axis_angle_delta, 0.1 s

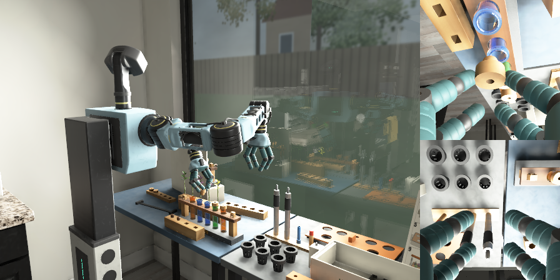R 383 -419 339, 0 0 -100, 0 100 0, 28, tips 18 -23 131, 19 22 131, -19 22 131, -19 -22 131. L 349 -144 198, -14 -47 -87, 96 -27 -1, 23, tips 18 20 131, 19 -19 131, -19 -13 129, -19 12 129. Base. Camera -636 -1184 673, 69 70 -18, 71 -71 -2

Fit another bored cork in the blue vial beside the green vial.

right position: 0.0 0.0 0.0; gripper: 2.9; thumb: 0.0 0.0 0.0; index: 0.0 0.0 0.0; middle: 0.0 0.0 0.0; ring: 0.0 -0.1 0.0
left position: 0.3 -2.6 -2.0; rotation: -0.44 -0.71 0.55 0.8; gripper: 0.8; thumb: 0.0 -0.3 -0.1; index: 0.0 0.3 -0.1; middle: 0.0 -0.2 0.1; ring: 0.0 0.2 0.1
base: 0.0 0.0 0.0
